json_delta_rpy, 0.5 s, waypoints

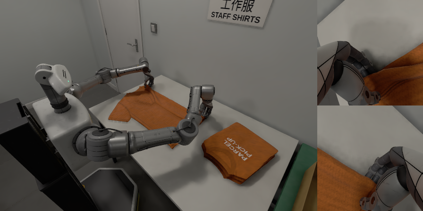R 778 -297 30, -42 -1 -91, 91 0 -42, 38, tips 14 23 134, 25 77 135, 7 78 135, -12 78 131. L 776 287 29, -42 0 -91, -91 0 42, 38, tips 14 -24 134, 25 -78 135, 7 -78 135, -11 -78 131. Base. Camera 3 -677 792, 53 57 -63, 72 -70 -2

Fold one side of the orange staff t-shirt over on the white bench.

{"right": {"position": {"x": 31.0, "y": -1.9, "z": 26.4}, "rotation": {"roll": 0.2, "pitch": -2.4, "yaw": 0.0}, "thumb": {"thumb_x": 0.1, "thumb_y": -0.5, "thumb_z": 0.0}, "index": {"index_x": 0.0, "index_y": 0.5, "index_z": 0.1}, "middle": {"middle_x": 0.0, "middle_y": 0.5, "middle_z": 0.1}, "ring": {"ring_x": 0.0, "ring_y": 0.1, "ring_z": 0.0}}, "left": {"position": {"x": 30.9, "y": 1.7, "z": 25.9}, "rotation": {"roll": -0.2, "pitch": -2.4, "yaw": 0.0}, "grip": 0.36, "thumb": {"thumb_x": 0.1, "thumb_y": 0.6, "thumb_z": -0.3}, "index": {"index_x": 0.0, "index_y": 0.1, "index_z": 0.0}, "middle": {"middle_x": 0.0, "middle_y": 0.2, "middle_z": -0.1}, "ring": {"ring_x": 0.2, "ring_y": 0.3, "ring_z": -0.2}}, "base": {"forward": -0.1, "left": 0.0, "turn_left": 0.0}}
